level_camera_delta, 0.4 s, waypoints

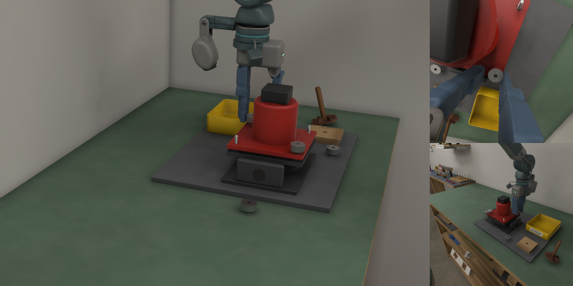R 79 400 1197, 0 100 0, -96 0 27, 34. Camera 488, 1 36 93, 100 -4 0

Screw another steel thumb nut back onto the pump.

R494500488500413500505
